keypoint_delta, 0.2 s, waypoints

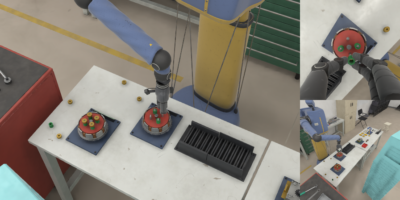R 16 1606 1205, -1 100 0, -5 0 100, 9, tips 0 -16 176, 15 16 178, -15 15 178. Base. Camera 1749, -2 79 62, 100 3 0

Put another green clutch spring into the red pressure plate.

R502506496494500513496500495t500508497i500495498m500494497 B500500500
